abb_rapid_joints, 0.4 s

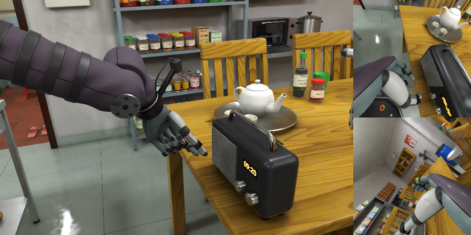R joints 21 -7 15 122 -19 -30 92, 633 -314 350, 77 63 9, 63 -78 0, 114, tips 15 -24 137, 21 109 141, 4 109 141, -13 110 136, -28 111 118. L joints -77 7 -44 125 -35 34 124, 519 -4 134, 18 -69 -70, -59 -65 48, 21, tips 15 -15 139, 15 -68 140, 7 -35 80, -9 -32 70, -22 -32 62. Torso joints 291. Camera 38 -234 438, 80 47 -38, 48 -87 -5
T_ROB_R: MoveAbsJ [20.8,-6.9,14.7,122.0,-18.8,-30.5,91.7], vmax, fine, tool0;
T_ROB_R: g_MoveTo 114.2;
T_ROB_R: Set_thumb [15.1,-24.4,137.4];
T_ROB_R: Set_index [21.1,109.2,140.6];
T_ROB_R: Set_middle [3.9,109.5,140.5];
T_ROB_R: Set_ring [-12.6,110.0,135.9];
T_ROB_R: Set_little [-28.1,111.1,118.2];
T_ROB_L: MoveAbsJ [-77.1,6.9,-43.5,125.3,-35.0,34.1,123.9], vmax, fine, tool0;
T_ROB_L: g_MoveTo 21.5;
T_ROB_L: Set_thumb [14.9,-15.2,139.4];
T_ROB_L: Set_index [15.1,-68.2,140.1];
T_ROB_L: Set_middle [6.6,-35.0,79.8];
T_ROB_L: Set_ring [-9.0,-32.1,69.8];
T_ROB_L: Set_little [-22.4,-31.6,62.4];
Set_torso [290.7];

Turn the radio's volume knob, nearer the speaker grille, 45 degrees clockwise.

T_ROB_R: MoveAbsJ [20.8,-6.9,14.7,122.0,-18.7,-30.4,91.6], vmax, fine, tool0;
T_ROB_L: MoveAbsJ [-77.0,6.3,-43.5,124.9,-35.0,34.9,123.3], vmax, fine, tool0;
T_ROB_L: Set_thumb [14.9,-14.5,139.4];
T_ROB_L: Set_index [15.0,-68.8,140.1];
T_ROB_L: Set_middle [6.6,-35.0,79.4];
T_ROB_L: Set_ring [-9.0,-32.1,69.9];
T_ROB_L: Set_little [-22.4,-31.6,62.5];
